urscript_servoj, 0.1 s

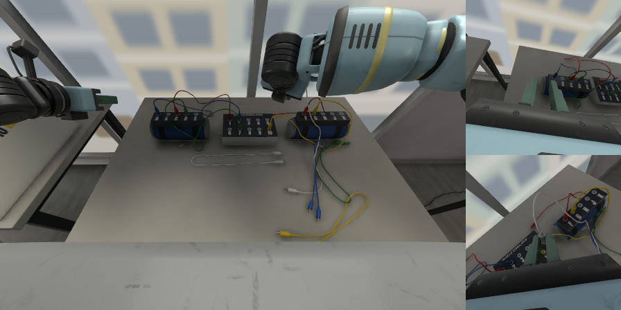R joints 133 24 -108 95 62 -87 -75, 633 -171 1014, 58 -37 -73, -53 -85 0, 12. L joints 145 76 -117 124 52 -50 -121, 563 350 1045, 81 -8 -58, -9 -100 0, 25. Torso joints 408. Base. Head 0 54. Camera 186 0 1304, 59 0 -81, 0 -100 0
servoj([2.3279, 0.4198, -1.8894, 1.6605, 1.0785, -1.5253, -1.3165]) # right
rq_move(228) # right
servoj([2.5307, 1.3292, -2.0376, 2.1729, 0.9045, -0.8750, -2.1090]) # left
rq_move(198) # left
set_torso([0.408])
set_base([0.000, 0.000, 0.0000])
set_head([-0.0009, 0.9442])

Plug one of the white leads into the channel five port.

servoj([2.2784, 0.4538, -1.9497, 1.7014, 0.8376, -1.3184, -1.3948]) # right
rq_move(255) # right
